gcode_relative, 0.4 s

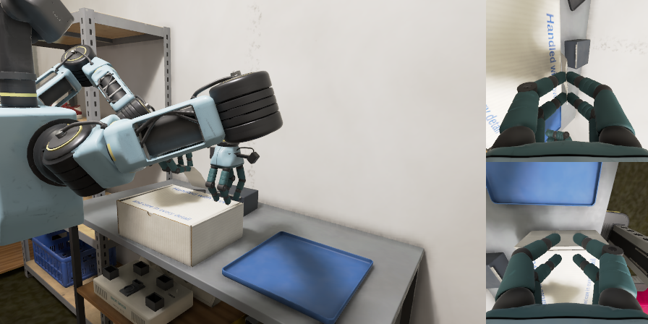R 422 -227 169, 0 0 -100, -100 -9 0, 17, tips 19 -17 131, 19 17 131, -19 17 131, -19 -17 131. L 434 -43 217, 74 7 -67, 67 7 74, 0, tips 19 5 130, 19 -7 129, -19 -6 130, -19 6 129. Base. Camera -147 -751 426, 75 62 -21, 64 -76 3

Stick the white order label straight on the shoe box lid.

T1 G91 G1 X0.0 Y0.0 Z0.0 A0.0 B0.0 C0.0 S17.5
T2 G91 G1 X-13.6 Y-1.4 Z-3.2 A0.0 B-0.3 C-0.1 S0.0
